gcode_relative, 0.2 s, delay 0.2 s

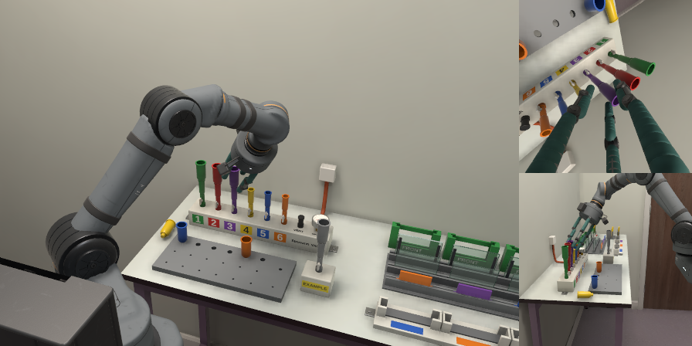R 634 -1 991, 44 43 -79, -33 89 30, 46. Base. Camera -390 -394 1641, 82 27 -50, 32 -95 2

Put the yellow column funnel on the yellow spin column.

G91 G1 X-8.3 Y-2.7 Z17.7 A-1.1 B0.7 C0.7 S42.6
